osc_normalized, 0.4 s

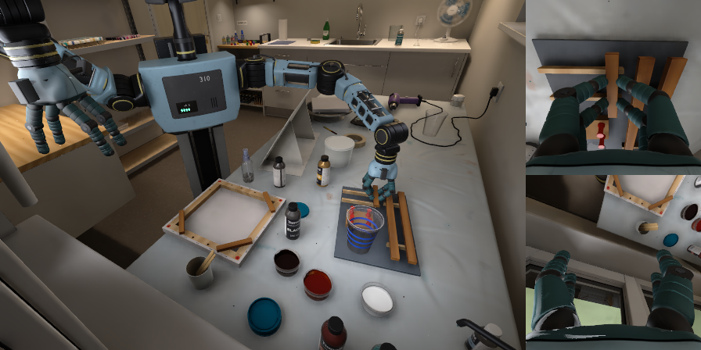R 512 -259 408, 0 0 -100, 50 87 0, 112, tips 19 -66 131, 19 66 131, -19 66 131, -19 -66 131. L 531 481 43, 1 0 -100, 63 77 1, 8, tips 19 11 129, 19 -14 130, -19 -13 130, -19 11 130. Base. Camera 1018 -87 602, -78 27 -57, 36 93 -6

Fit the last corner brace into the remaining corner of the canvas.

[0.000, 0.000, 0.000, 0.000, 0.000, 0.000, -1.00, 0.000, 0.000, 0.000, 0.000, 0.000, 0.000, 0.000, 0.000, 0.000, 0.000, 0.000, 0.000, -0.044, -0.188, 0.352, 0.000, -0.002, 0.212, 1.00, 0.000, 0.000, 0.000, 0.000, 0.000, 0.000, 0.000, 0.000, 0.000, 0.000, 0.000, 0.000, 0.000, 0.000, 0.000]
